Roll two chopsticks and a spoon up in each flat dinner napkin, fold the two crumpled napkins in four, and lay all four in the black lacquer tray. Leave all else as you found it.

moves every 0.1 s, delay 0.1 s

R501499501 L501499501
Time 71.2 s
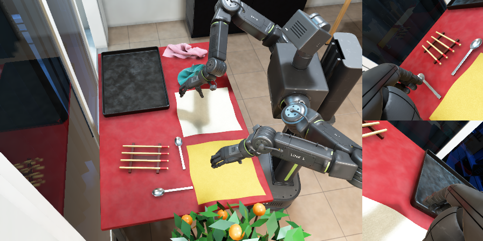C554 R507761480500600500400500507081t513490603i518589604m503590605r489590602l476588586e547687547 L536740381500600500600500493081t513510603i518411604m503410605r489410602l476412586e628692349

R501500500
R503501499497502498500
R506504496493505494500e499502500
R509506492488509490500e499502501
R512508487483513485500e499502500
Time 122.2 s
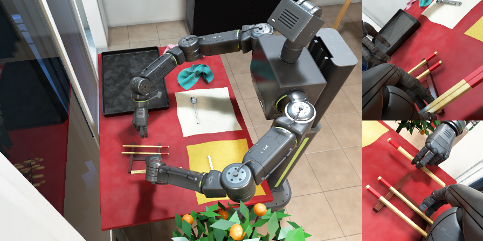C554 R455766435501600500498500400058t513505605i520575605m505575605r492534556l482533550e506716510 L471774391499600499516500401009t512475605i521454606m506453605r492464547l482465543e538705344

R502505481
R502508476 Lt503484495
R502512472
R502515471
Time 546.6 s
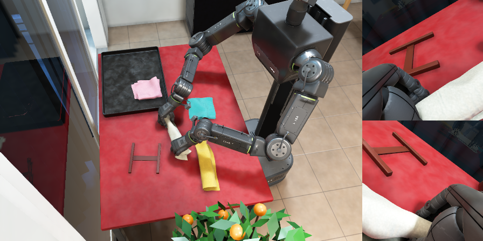C554 R478785456507598481405500467018t512518605i521547606m506550606r492534555l482533550e520738545 L491785422493598520594500533039t512509604i520457605m506458606r492466556l482467550e589744400

Rm500494499 Lt500497501m500501499
Rm500493499 Lt500491502i499501499m499503498r500500499
Rt501506499m500498499 Lt500486502i498503498m499505497r500500498l500500498
Rt501512498i499498499m499496498 Lt500485502i498504498m499506497r500500497
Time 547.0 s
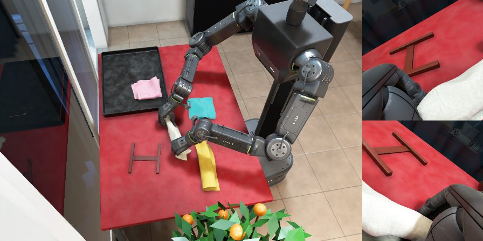C554 R478785456507598481405500467017t512517605i520546605m506547606r492534555l482533550e520738545 L491785422493598520594500533030t513504605i519462604m505462605r492466555l482467550e589744400

Rt501516497i499495499m499494497r500500497l500500498
Rt501518496i499494498m499493497l501500498 Lt500492500m499503499r500500498l501500498
Lr500500498
Rm499493497r500500498l501500498 Lr500500498l500500498
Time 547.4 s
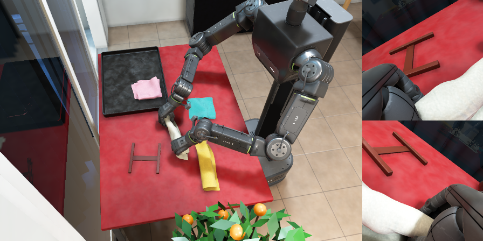C554 R478785456507598481405500467012t512522604i520545605m506547606r492534553l482533548e520738545 L491785422493598520594500533018t513496606i518465603m504466603r492466552l483467547e588744400

Rr500500498 Lr500500498l500500498
Rr500500498l500500498 Lr500500498
Rr500500498l500500498 Lr500500498l500500498
Rr500500498 Lr500499498
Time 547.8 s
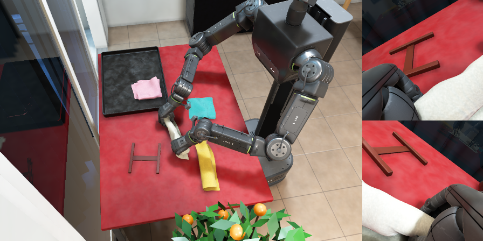C554 R478785456507598481405500467011t512523604i520545605m505547606r492534550l482533545e520738545 L491785422493598520594500533018t513496606i518465603m504466603r492467549l482467544e588744400

Rr500500498l500501498 Ll500499499
Rr500501498 Lr500499499l500499499
Lr500499499
Rr500501499l500501499 Ll500499499
Rr499501499
Lr499499499
Rl500501500
Rr500501499 L501500500
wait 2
R501496501499500502500 L501494500499500502500
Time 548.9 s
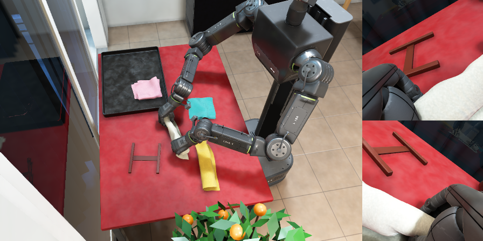C554 R478785456507598481405500467011t512523604i521545605m505547606r491536547l482535543e520738545 L491785422493598520594500533018t513496606i518465603m504466603r491464547l482465543e589744400

R501490501498500504500 L501489500498500504500
R501483501498500506500 L500482500498500507500
R501478501497500508500t501509498i499496499m500495498 L500479501497500508500
R500477501497500509500t501506499i499498499m500497498r500500501 L500477501497500510500
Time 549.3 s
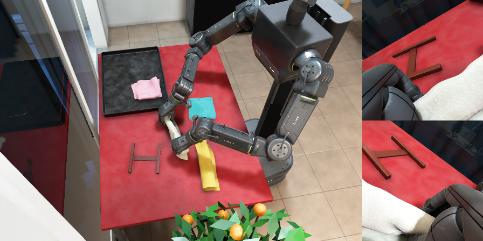C554 R478782456502598479406495467009t512524604i520545605m505546605r491536547l482535543e520738547 L490782422489598518594505533017t513496606i518465603m504466603r491464547l482465543e590744399

R500477501496500510500i499497499r500499502l500499501 L499476502496500510500
R500476501496500510500t501508499m499496498 L499476501497500510500
R500476501496500510500t501509498i499496499m499495498e497496507 L498476501496500510500
R500477502497500510500t502510498i499495499r500500499 L499477501496500510500
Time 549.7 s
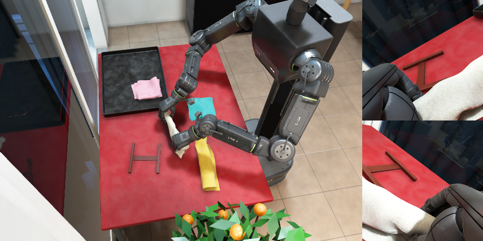C554 R478774456491596475407483468010t512524604i520546605m505546605r491535549l481534544e520738549 L489774422477596514593517533017t512496606i518465603m504466603r491464547l482465543e593744398

R500478502497500510500t502511497i498494498m500493497 L499478502496500510500
R501481502497500509500t502513497i498493498r500501499l500501499 L499481502497501509500
R501484502497500507500t502514496r500501499 L499484502498501508500
R500487501498500506500 L499487502498500506500
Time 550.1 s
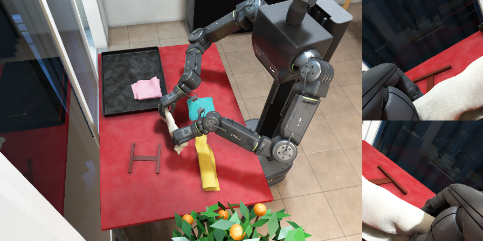C554 R477766456480594472410471469009t512524605i520545606m506546606r492536548l481535543e520737552 L488766422467594510590529531017t512496606i518465603m504466603r491464547l482465543e594745397

R500490501498500504500i499493497m499492497 L499490501498500505500
R500494500499500503500 L500494501
hold
hold
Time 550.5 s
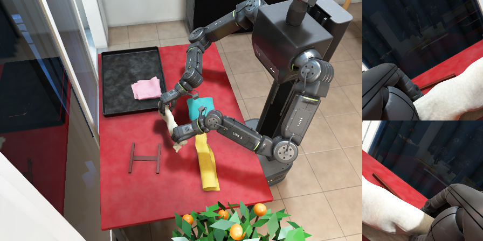C554 R477763456475592470411466469009t511524604i520545605m505545606r492536547l481535543e520737552 L488763422462592508589534531017t512495606i518465603m504466603r491464547l482465543e595745397

hold
hold
hold
R502499500
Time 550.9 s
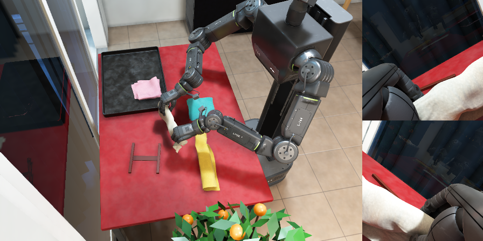C554 R477763456475592470411466469009t511524604i521545605m505545606r492536547l481535543e520737552 L488764422462592508589534531017t512495606i518465603m504466603r491464547l482465543e595745397

hold
hold
R501500500
hold
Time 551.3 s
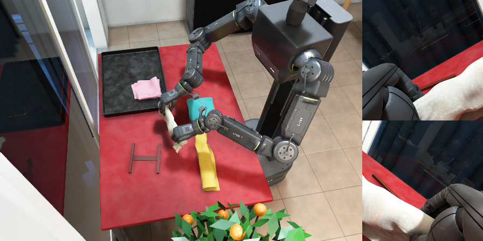C554 R477764456475592470411466469008t510524604i521545605m505545606r492536547l481535543e520737552 L488764422462592508589534531018t512495606i518465603m504466603r491464547l482465543e595745397

hold
R501499500
hold
hold
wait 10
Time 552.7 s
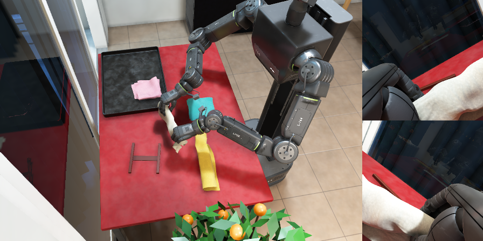C554 R477764456475592470411466469008t510524604i521545605m505545606r492536547l481535543e520737552 L488764422462592508589534531018t512495605i518465603m504466603r491464547l482465543e595745397

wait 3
B502497496
B508489485
B516476470
B523464455
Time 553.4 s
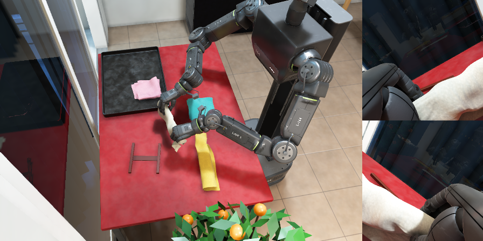C554 R474763460474592471411466471008t510524604i521545605m505545606r492536547l481535543e518737558 L484763427461592510589535528018t512495605i518465603m504466603r491464547l482465543e586745401

B528454443
B532448435
B533446432
B532449435
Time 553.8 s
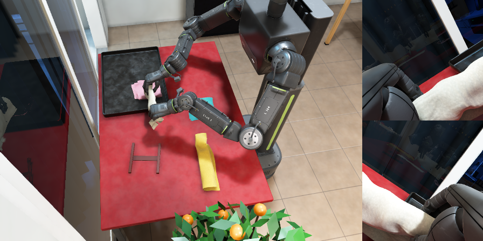C554 R451764499470592475407466487008t510524604i521545605m505545606r492536547l481535543e511737589 L455764464464592516593534513018t512495605i518465603m504466603r491464547l482465543e551745422

B528454442
B523463453
B516475467
R503498497500500500500 B508488484
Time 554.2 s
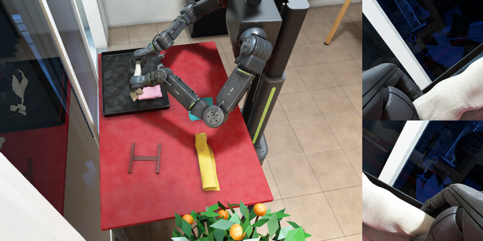C554 R436764538467592480406466501008t510524604i521545605m505545606r492536547l481535543e510737614 L435764502467592521594534498018t512495605i518465603m504466603r491464547l482465543e526745443

hold
hold
R501499499
hold
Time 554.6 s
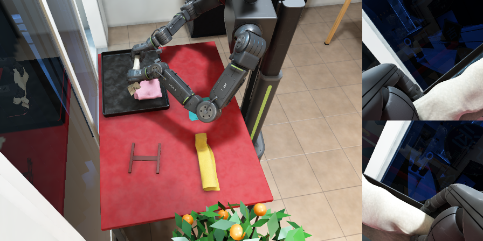C554 R436763540466592481406466503008t510524604i521545605m505545606r492536547l481535543e510737615 L434763505467592522594534497018t512495605i518465603m504466603r491464547l482465543e525745444

hold
hold
hold
hold
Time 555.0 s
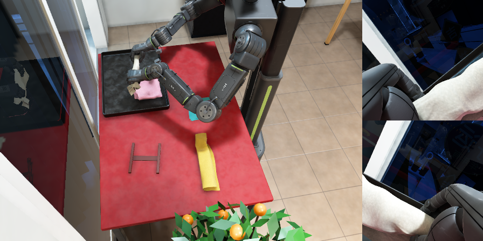C554 R435764541466592480406466503008t510524604i521545605m505545606r492536547l481535543e510737615 L434764506467592521594534497018t512495606i518465603m504466603r491464547l482465543e525745444

hold
hold
R495499502500499501500 L496499502500499501500
R489499503500498502500 L491499503500498502500
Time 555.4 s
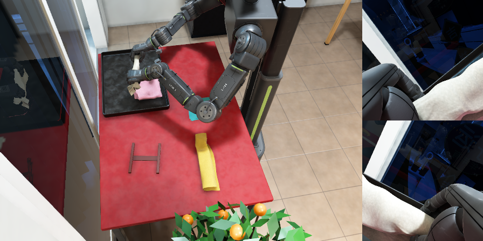C554 R435764541466592480406466502008t510524604i521545605m505544606r492536547l481535543e510737615 L434764505467592521594534497018t512495606i518465603m504466603r491464547l482465543e525745445

R480500505500496504500 L484499505500496504500
R475501506500495505500 L480500506500495506500
R471501506499494506500 L477501507500494507500
R471502506499494507500 L477502506500494507500
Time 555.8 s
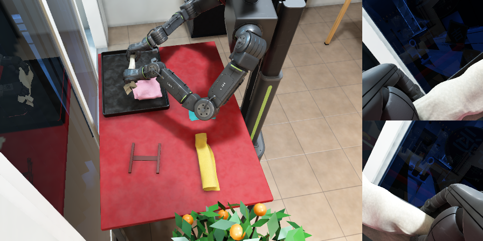C554 R427764543463590479408461497008t510524604i521545605m505544606r492536547l481535543e508736615 L427764507461590520592540502018t512495605i518465603m504466603r491464547l482465543e522747450

R471504505499495507500 L477504505500494507500
R472507504499495508500 L478507504499494507500
R474511503499495507500 L479511503499494507500
R476515502499495507500e495501488 L481515502499495507500
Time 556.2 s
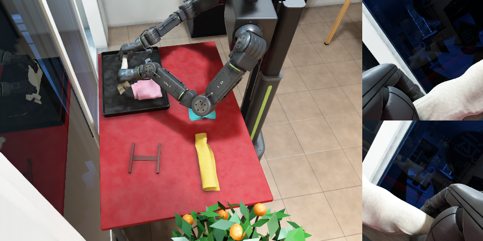C554 R417766544457587475412454492008t510524604i521545605m505544606r492536547l481535543e507735613 L418766509453587516588547508018t512495605i518465603m504466603r491464547l482465543e520749458

R478517501499496507500t503515496 L482517501499496507500
R478518500499497507500 L482517500499496507500
R479518499499497507500i498493498 L481516498499497507500
R479518498499497507500 L481515498499497507500
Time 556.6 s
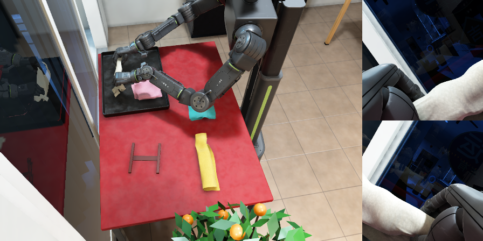C554 R408773544451583472416447489008t510524605i521545605m505544606r492536547l481535543e506737608 L411772509445583513584553512018t512495606i518465603m504466604r491464547l482465543e519750465

R480517497499498506500 L481513498499498506500
R481515497 L482511498
R484512497500500503500 L484509497500500503500
R487509498 L487507497
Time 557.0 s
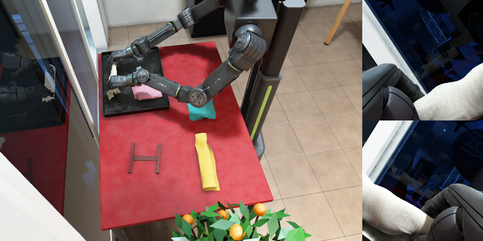C554 R401778543448580470419442487008t510524605i520545606m505544606r492536547l481535543e505739598 L404776508441580511581558512017t512495606i518465603m504466604r491464547l482465543e517749471

R490506498 L490505498
R493504498 L493503499
Le493495503
L499500500
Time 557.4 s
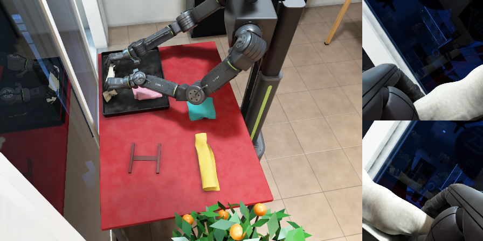C554 R398780543447579471420442487008t510523605i520544606m505544605r492536547l481535543e504739592 L401778507440579512580559512017t512495606i518465603m504466604r491464547l482465543e514748474

R501499500
hold
hold
hold
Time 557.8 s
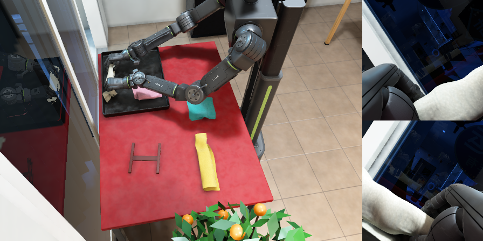C554 R397781543447579471420442487008t511523605i520544606m505544605r492536547l481535543e504739591 L401778507440579512580559512017t512495605i518465603m504466604r491464547l482465543e514747473

hold
R502498500
L501498499
hold
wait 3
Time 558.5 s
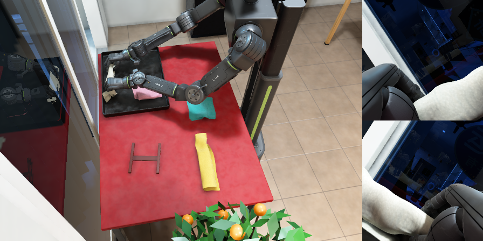C554 R398780543447579471420442487008t511523605i520544606m505543605r492536547l481535543e504739592 L401778507440579512580559512017t512495606i518465603m504466604r491464547l482465543e514747473

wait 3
Lt501489500i500502499
Lt501483498i500503499
hold
Lt501485498
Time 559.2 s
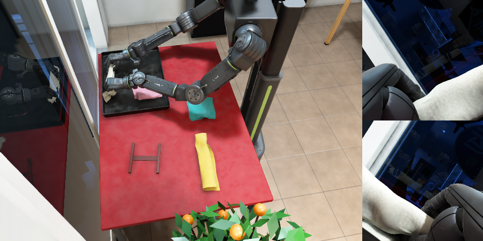C554 R398780543447579471420442487008t511523605i520544606m505543605r492536547l481535543e504739592 L401778507440579512580559512011t513489605i520464603m504465604r491464547l482465543e514747473

Li498503499
Ri498493497
hold
hold
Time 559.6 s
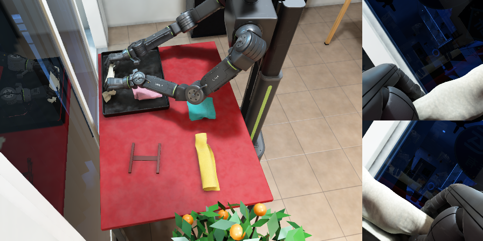C554 R398780543447579471420442487008t511524605i520544606m505543605r492536547l481535543e504739592 L401778507440579512580559512010t513487605i519464603m504465604r491464547l482465543e514747473

hold
hold
hold
hold
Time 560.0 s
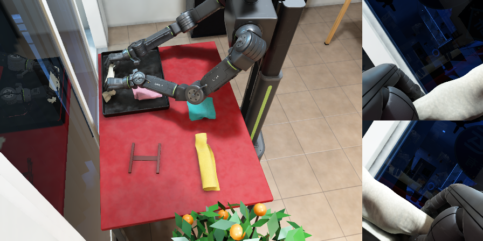C554 R398780543447579471420442487008t511524605i520544606m505543605r492536547l481535543e504739592 L401778507440579512580559512010t513487605i519464603m504465604r491464547l482465543e514747473

hold
hold
hold
hold
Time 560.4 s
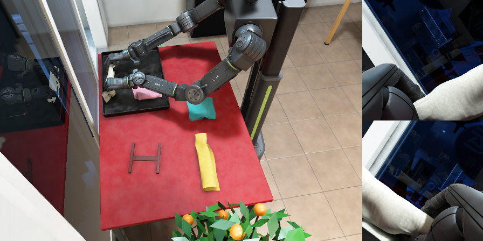C554 R398780543447579471420442487008t511524605i520544606m505543605r492536547l481535543e504739592 L401778507440579512580559512008t513486605i518466603m504465604r491464547l482465543e514747473

hold
hold
Rt502515496
hold
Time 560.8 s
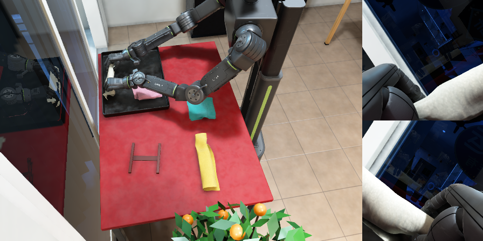C554 R398780543447579471420442487007t512524605i520544606m505543605r492536547l481535543e504739592 L401778507440579512580559512005t513483604i518466602m504465604r491464547l482465543e514747473

hold
hold
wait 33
Rt502514497i498494498m500496498 Lt500495499i500499500m501502498
R501498500t501505499i500503500m500505500r500499502l501499502 Lt500501500i503486504m502490502r500500501l500500501
